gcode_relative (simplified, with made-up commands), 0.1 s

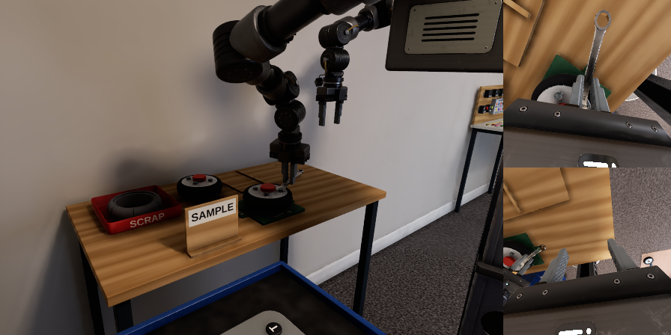R 440 -300 1066, 0 0 -100, -26 -96 0, 70. L 440 -41 918, 7 -17 -98, -99 -12 -5, 13. Base. Camera -46 770 1255, 59 -75 -30, -79 -62 1

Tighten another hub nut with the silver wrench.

T2 G91 G1 X-4.4 Y0.3 Z0.0 A0.0 B0.0 C-4.2 S0.5
